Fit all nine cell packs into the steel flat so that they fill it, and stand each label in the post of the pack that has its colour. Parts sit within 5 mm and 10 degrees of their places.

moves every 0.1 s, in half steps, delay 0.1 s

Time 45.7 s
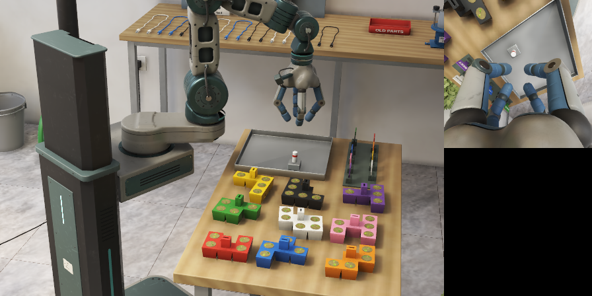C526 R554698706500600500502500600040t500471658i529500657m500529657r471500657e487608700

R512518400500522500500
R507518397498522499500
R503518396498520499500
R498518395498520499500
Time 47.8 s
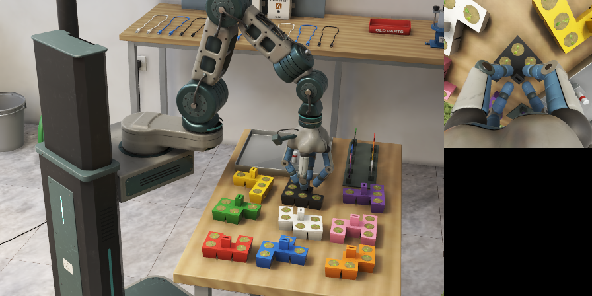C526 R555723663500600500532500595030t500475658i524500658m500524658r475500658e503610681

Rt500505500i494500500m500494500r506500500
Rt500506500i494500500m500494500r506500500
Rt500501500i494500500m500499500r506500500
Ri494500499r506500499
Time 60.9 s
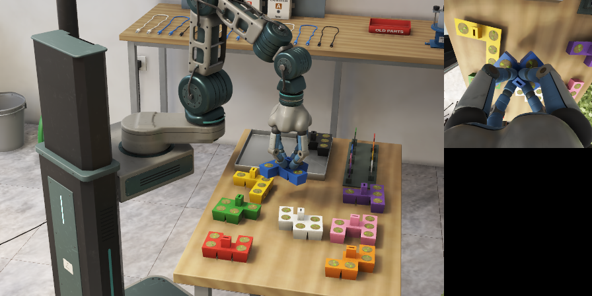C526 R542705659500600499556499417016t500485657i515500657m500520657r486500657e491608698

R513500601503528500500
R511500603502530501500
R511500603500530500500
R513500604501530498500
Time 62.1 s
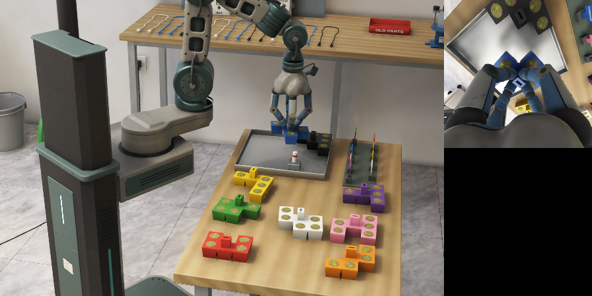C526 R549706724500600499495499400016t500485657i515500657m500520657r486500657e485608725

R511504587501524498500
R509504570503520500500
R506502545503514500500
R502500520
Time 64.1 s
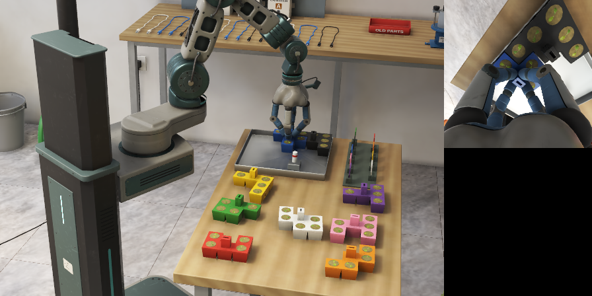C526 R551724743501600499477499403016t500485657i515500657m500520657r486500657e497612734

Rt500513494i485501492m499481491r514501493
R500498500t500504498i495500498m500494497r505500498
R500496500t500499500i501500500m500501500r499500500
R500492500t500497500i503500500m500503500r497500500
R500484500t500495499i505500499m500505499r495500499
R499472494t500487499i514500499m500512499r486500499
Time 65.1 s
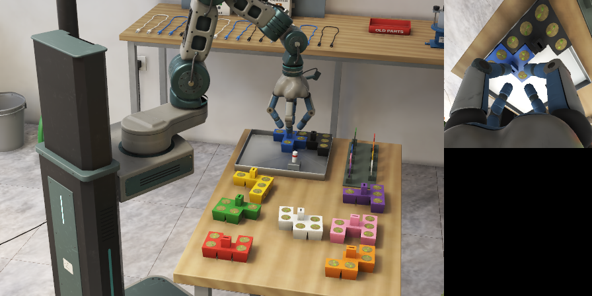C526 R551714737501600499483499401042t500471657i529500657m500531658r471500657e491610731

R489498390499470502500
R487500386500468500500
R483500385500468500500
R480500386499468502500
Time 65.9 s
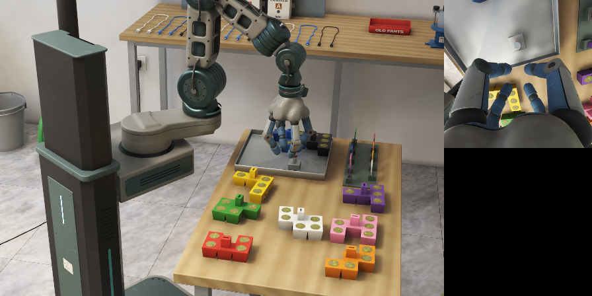C526 R543714687501600499531499405040t500470658i529500657m500530657r471500657e488608711

R468500391500468500500
R466500390500468500500
R465500392499468502500
R464500393499468502500
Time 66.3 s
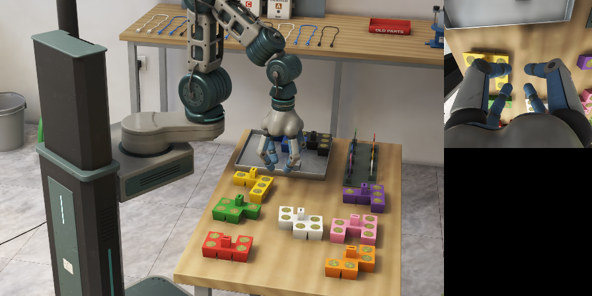C526 R537714667501600500550500413040t500470658i529500657m500530657r471500657e488608704

R461500394499466502500
R458500394498466499500
R456500397498468499500
R454500396499468502500
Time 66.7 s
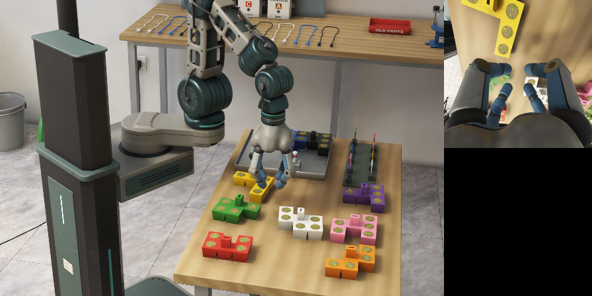C526 R528714642501600500571499430040t500470658i529500657m500530657r471500657e489608689

R451502396499468502500
R450506398499468502500
R446508400499468502500
R446510400500466500500
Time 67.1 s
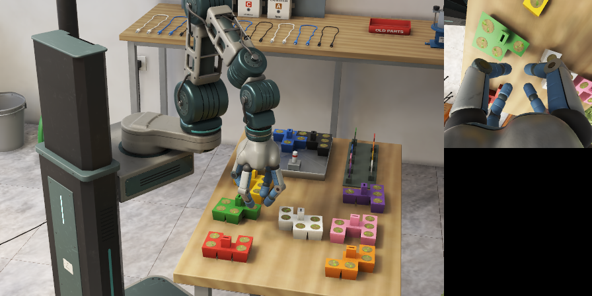C526 R519714623500600500584500446040t500470658i529500657m500530657r471500657e489608677

R443512400498466499500
R441512403498468499500
R445510414499472502500
R453508428499476502500
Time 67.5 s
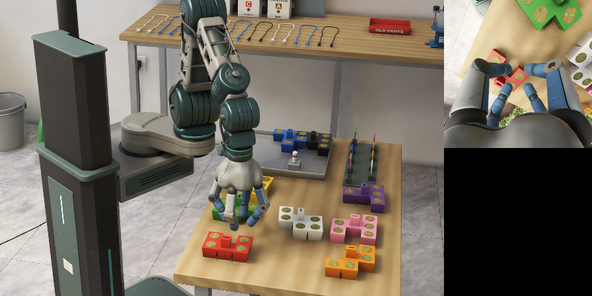C526 R505717600500600501595500469040t500470658i529500657m500530657r471500657e486611656

R468506453499484502500
R483504476498492499500
R496500492
R498500499
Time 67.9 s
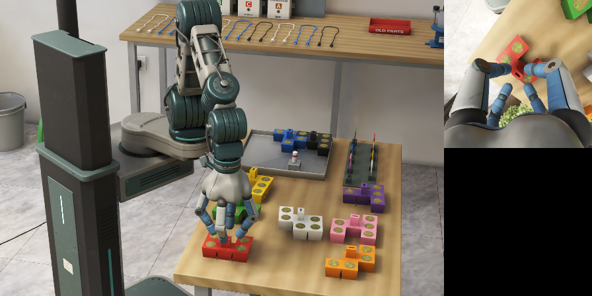C526 R501718594501600500597500477040t500470658i529500657m500530657r471500657e485612651

hold
hold
hold
R502514501499500502500t500505500i495500500m500495500r505500500
R502530501
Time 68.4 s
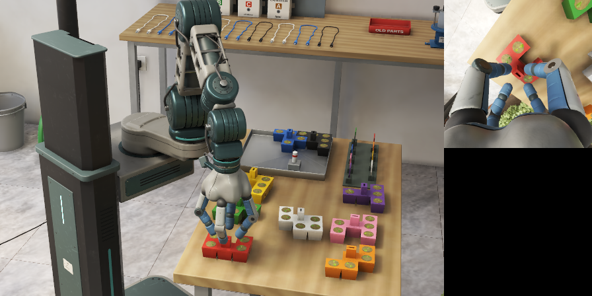C526 R501719594500600500597500477038t500472658i528500657m500529657r471500657e485612651

R500534500t500505500
R500524500t500505500i495500500m500495500r505500500
R499512502t500505500i495500500m500495500r505500500
R500504500500500500500t500505500m500495500
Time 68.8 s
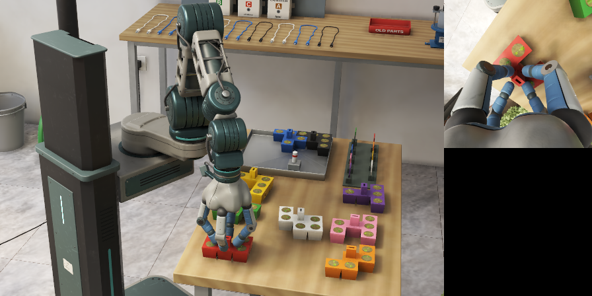C526 R501724594500600500597500477027t500478658i523500657m500523657r477500657e486613648

Rt500505500i495500500m500495500r505500500
R500500500t500505500i495500500m500495500r505500500
Rt500501500i495500500m500500499r505500500
Rt500500499i495500500m500500499r505500500
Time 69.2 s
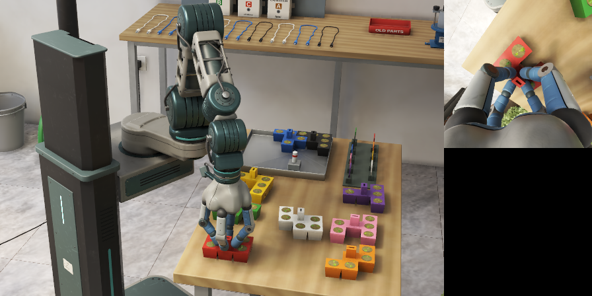C526 R501724594500600500597500477019t500482658i518500657m500520658r482500657e486613648

Ri500500499r505500500
R500498500t500505498i496500498m500495498r503500498
R502492501t500510496i487500493m500486494r511500493
R506480505500502500500t500512495i482500491m500482492r515500491
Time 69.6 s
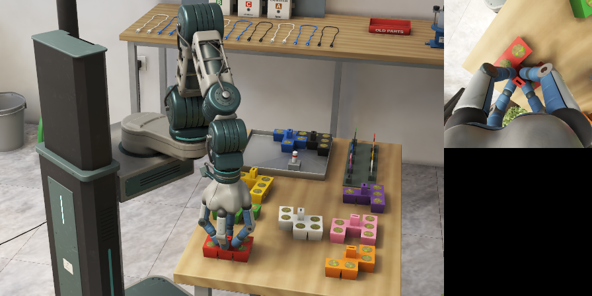C526 R501724594500600500597500477018t500483657i517500658m500520657r485500657e486613648

R519460515500506500500
R535442530500510500500m500484492
R556432549500516500500t500512494i482500490m500482491r516500491
R570434563502520501500t500513493i480500488m500480489r518500489
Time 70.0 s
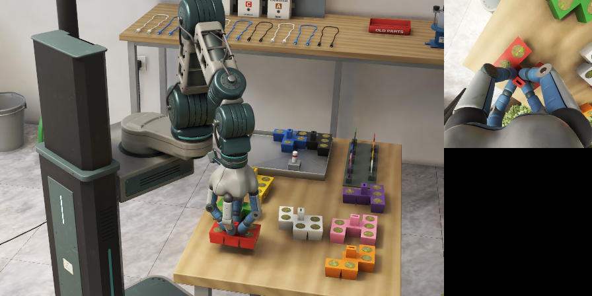C526 R506715598500600499596500472016t500484657i516500657m500519657r486500657e486611654

R576446572502524501500t500515492i478500487m500478488r520500488
R577462577500524500500
R573480579501526498500
R567494580501526498500
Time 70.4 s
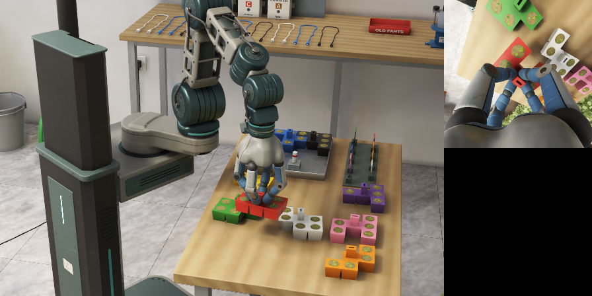C526 R522705614499600499590500456016t500484657i515500657m500519657r486500656e490609669

R563500579503526500500
R559500581500524500500
R553500582500524500500
R549500581501526498500
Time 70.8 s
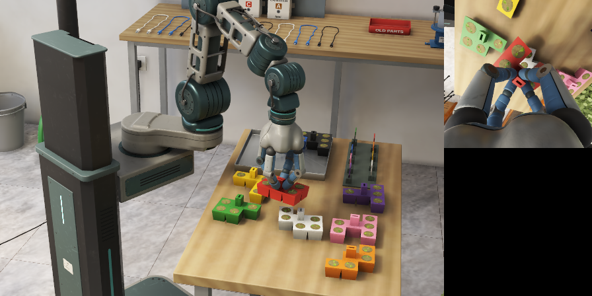C526 R536705633499600499578500438016t500484657i515500657m500519657r486500656e494609682

R543500582501526498500
R539500584501526498500
R535500585500524500500
R529500586500524500500
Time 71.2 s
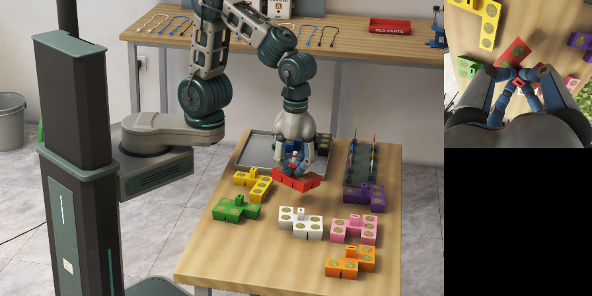C526 R544705648500600500567500426016t500484657i515500657m500519657r486500656e494608689

R525498585501526498500t500514493
R519498586503526500500
R514500587502526501500m501477488
R510500589500524500500
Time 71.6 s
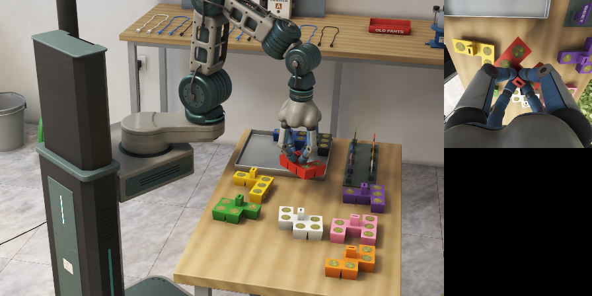C526 R548705666499600500552500415016t500484657i515500657m500519657r486500656e493608699

R504498589501524498500m501478488
R500498588501526498500m501478487
R497500589500526500500
R493500591500526500500
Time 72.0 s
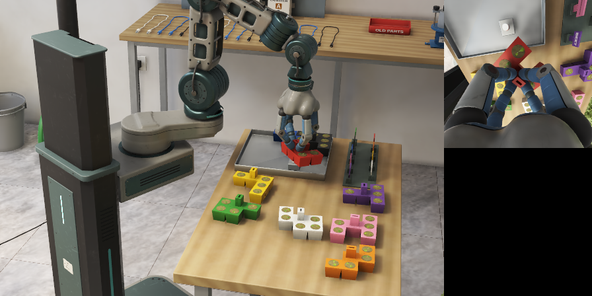C526 R549705687500600500533500406016t500484657i515500657m500519657r486500656e488608711

R486502593502526501500
R482502592503524500500
R476504593500524500500i478500487m501478488
R473504593500526500500m501478488
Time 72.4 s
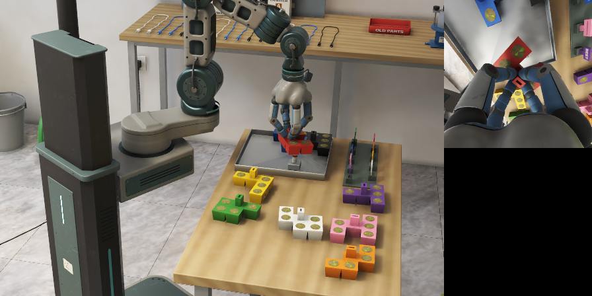C526 R546705704500600500518500402016t500484657i515500657m500519657r486500656e484608717

R466504595500526500500m501478488
R462504595503526500500m501478487
R456504595503524500500m501478487
R453504596500524500500m501478487
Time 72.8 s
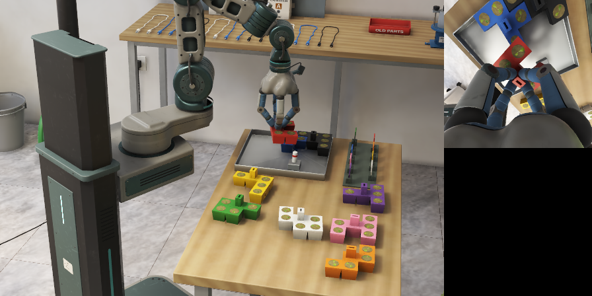C526 R538706724500600500499500400016t500484657i515500657m500519657r486500656e475608725

R451504596500524500500m502478487
R448506589502524501500m502478487
R457504571502520501500m502478487
R469502549500514500500m502478487
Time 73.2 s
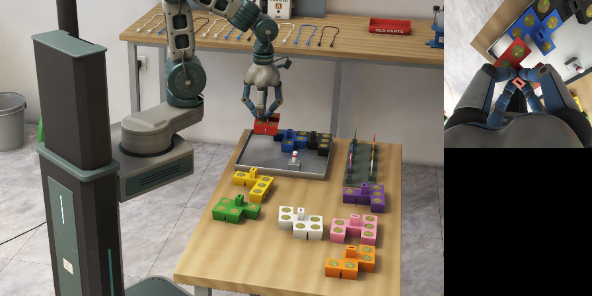C526 R528707743500600500482500402016t500484657i515500657m500519657r486500656e466608731

R482500529m502478487
R493500512m502478487
R499500502502500501500i477501486m502478487
Rm502478487
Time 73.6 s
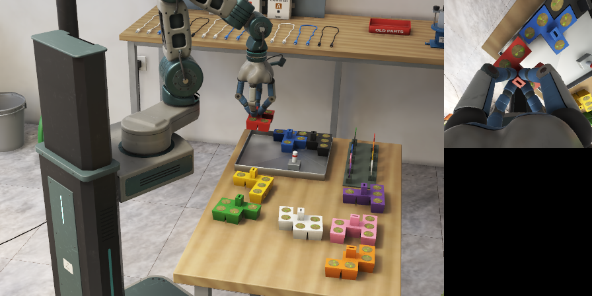C526 R524708749500600500478500403016t500484657i515500657m500519657r486500656e463608732

Rm502478487
Rm502478487
Rm502478487
R502506501500502497500m502478487r519501489
R500518503501502493500m502478487
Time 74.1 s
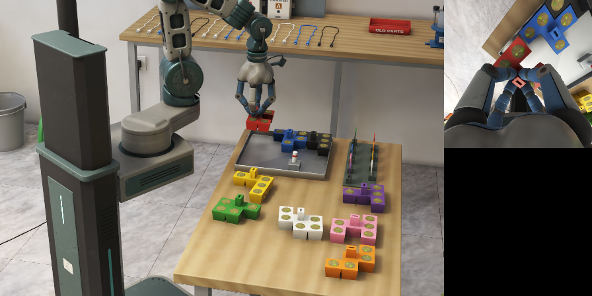C526 R524708749500600500477500403016t500484657i515500657m500519657r486500656e463608732

R498530503501502493500m502478487
R499540502m502478487e513498515
R500546500m502478487e526498522
R500546500m502478487e528498522
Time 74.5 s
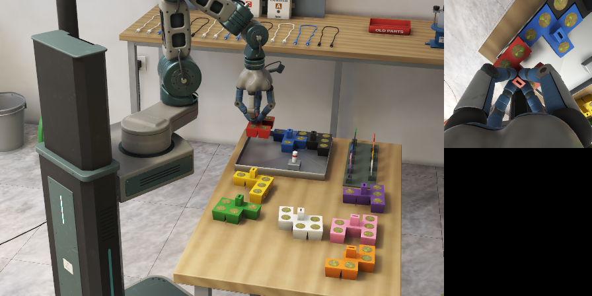C526 R524716749503600501476501403016t500484657i515500657m500519657r486500656e466608735

R498538499m502478487r519501489e525500517
R500530500m502478487r519501489e519502512
R500520500i477501486m502477487r519501489e511502509
R500510500i477501486m502477487r519501489e505500506
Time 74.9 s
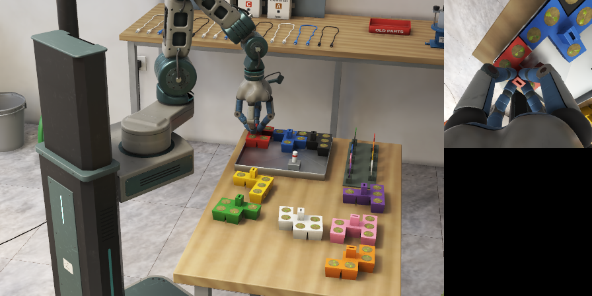C526 R524723749503600501476501403016t500484657i515500657m500519657r486500656e471608738

Ri477501486m502478487r519501489
R500500500i477501486m502478487r519501489
Ri477501486m502478487r519501489
Rt501513493i477501486m502478487r519501489
Ri477501486m502478487r519501489
Rt500510495i482501490m502483491r515501492
Rt500504498i494500497m501494497r505500497
R500498500t500499500i501500500m500501500r499500500
R500496500t500497500i503500500m500503500r497500500
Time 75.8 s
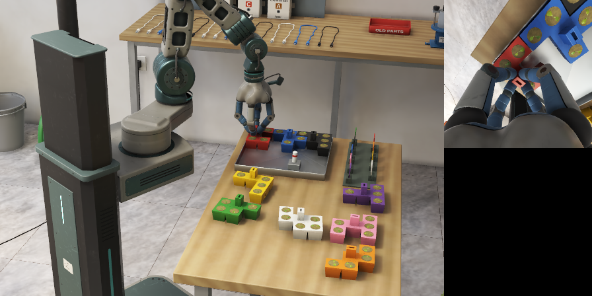C526 R524723749503600501476501403017t500483657i515500657m500519657r486500657e471608739

R500492500t500495500i505500500m500505500r495500500e488500509
R501484498t500488500i513500500m500512500r486500500e481500511
R502474497t500490500m500509500e477500507
R517460485498494499500i508500500m500504500r491500500
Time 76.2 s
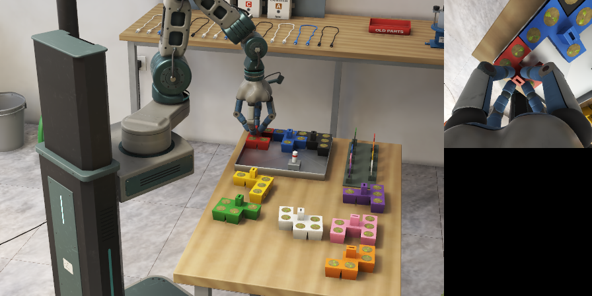C526 R524722749503600501476502403029t500477657i522500657m500525657r479500657e469608740

R532454469498488499500
R552468449500478500500
R570486430499470502500
R580498417499466502500
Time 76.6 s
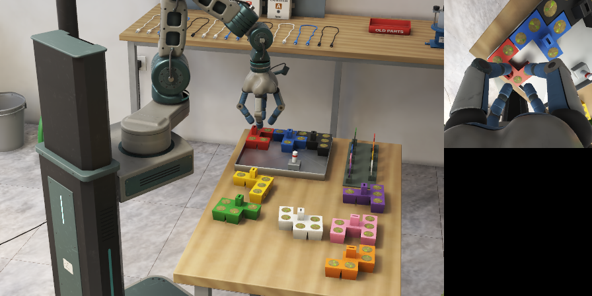C526 R533714741504600501488501401040t500470657i530500657m500529657r470500657e472608737

R578500413498466499500
R573500410498466499500
R568500409498464499500
R565500406500464500500
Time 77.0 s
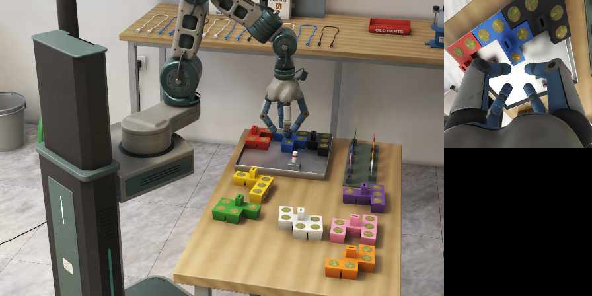C526 R547713725503600501510500400040t500470657i530500657m500529657r470500657e484609732

R561500406500466500500
R558500403498466499500
R553500402498464499500
R549500401498464499500
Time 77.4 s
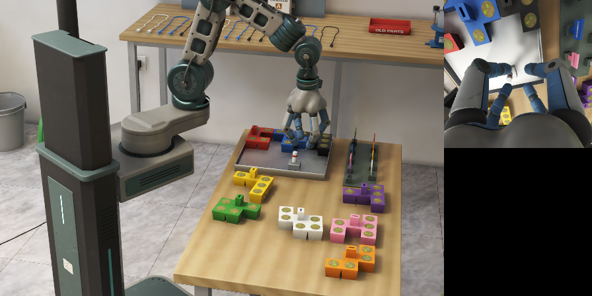C526 R560713706503600501535500406040t500470657i530500657m500529657r470500657e498611721

R546500399498466499500
R540500397497466500500
R536500396497464500500
R531500395500464500500
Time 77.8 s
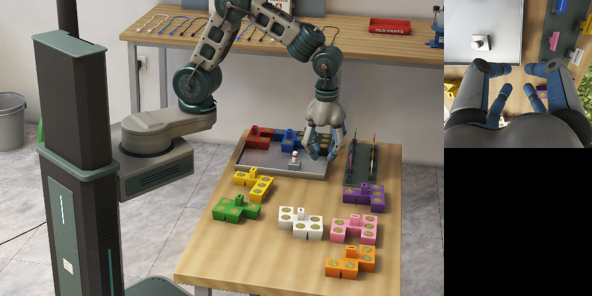C526 R570713684502600501557500418040t500470657i530500657m500529657r470500657e509615708

R530500394500464500500
R525504390498466499500
R522506390497466500500
R516508388497466500500
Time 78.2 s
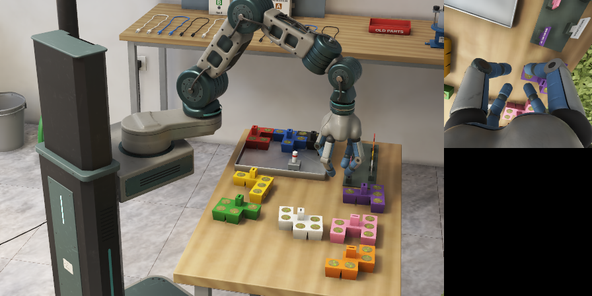C526 R576714662501600501577500436040t500470657i530500657m500529657r470500657e518619694

R513510386498464499500
R510512383500464500500
R506512385499466502500
R500512396497470500500
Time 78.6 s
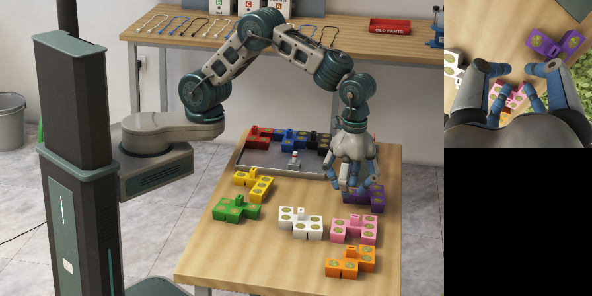C526 R579716638501600501591500458040t500470657i530500657m500529657r470500657e524626677

R498510412498474499500
R499506443498482499500
R501504470
R500500490
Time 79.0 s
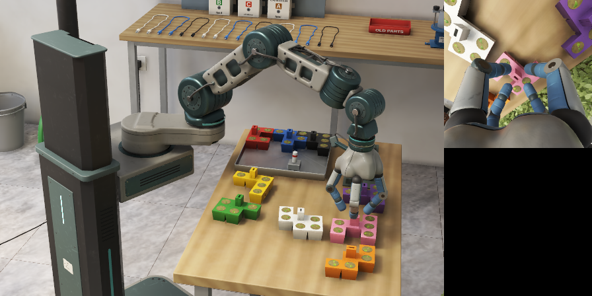C526 R579718619500600501597500475040t500470657i530500657m500529657r470500657e526632664

hold
R500500500500498500500
hold
hold
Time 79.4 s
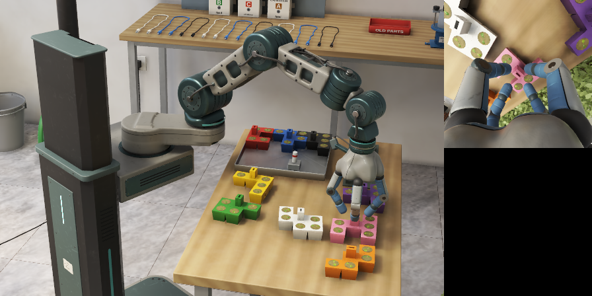C526 R579718618500600500597500477040t500470657i530500657m500529657r470500657e527632663

R500514500t500504500i495500500m500496500r503500500
R500530500
R500534500t500504500i495500500m500496500r503500500
R500526500t500505500i495500500m500496500r503500500
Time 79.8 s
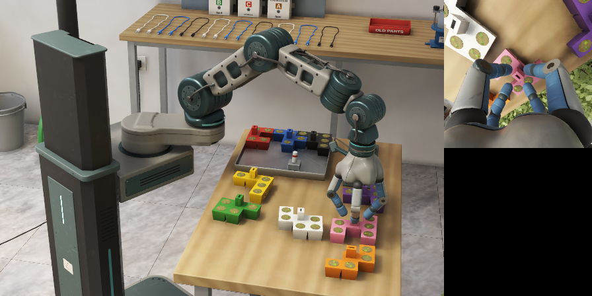C526 R579721618500600500597500477035t500473657i527500657m500527657r472500657e527633662

Ri495500500m500496500r503500500
R499504502t500505500i495500500m500496500r503500500
Rt500505500i495500500m500496500r503500501
Rt500505500i495500500m500496500r503500501
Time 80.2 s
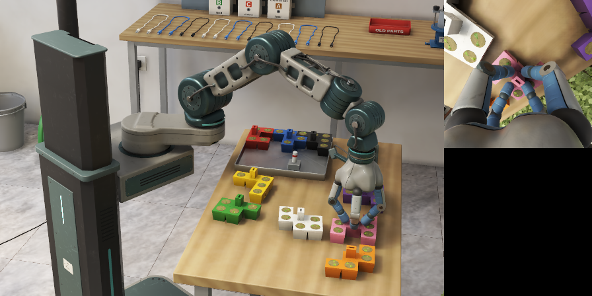C526 R579724618500600500597500477025t500478657i521500657m500522657r475500657e528634662

Rt500505500i495500500m500496500r504500500
Rt500499500i495500500m500501500r505500500
Rt500499500i497500500r505500500
R500498500i500500499r505500500
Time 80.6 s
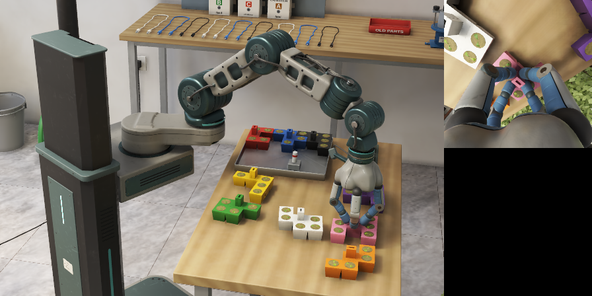C526 R579724618500600500597500477020t500482658i516500658m500521658r480500657e528634662

R500492500r505500500
R500480503t500503499i495500498m500496499r504500498
R499460512499504502500t500509495i485500493m500487494r512500493
R493440525497510500500t500514492i478500488m500479489r519500488
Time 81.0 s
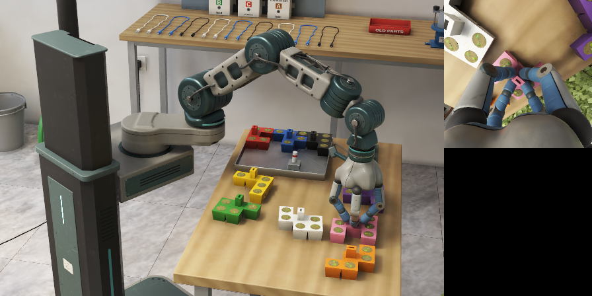C526 R579723618500600500597500477021t500481658i516500657m500521657r483500658e527634662

R485430549500518500500t500514493i477500487m500478488r521500487
R477432568500526500500
R472446585500532500500
R469462592500534500500
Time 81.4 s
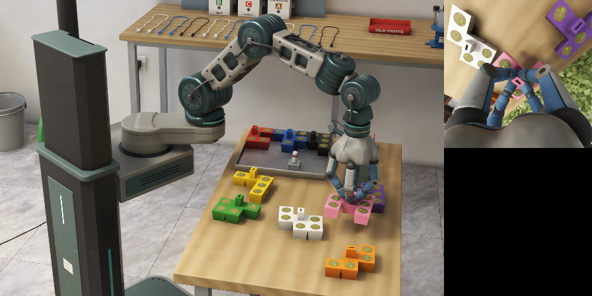C526 R576710627500600500594500465016t500484656i514500657m500519657r485500657e522625672

R469480595502536501500
R469494595502536501500
R469500595502536501500
R468498597502536501500
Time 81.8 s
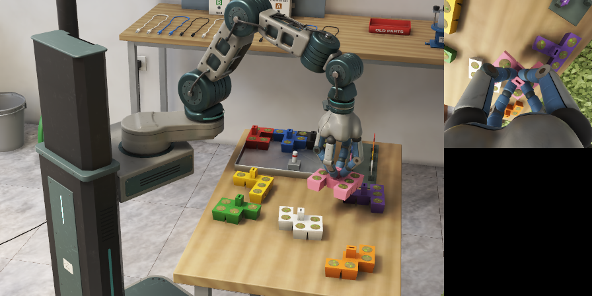C526 R570705647500600499582499442016t500484656i514500657m500519657r485500657e514617688

R469498595502536501500
R469500595502536501500
R470500593500536500500
R469498595499536502500
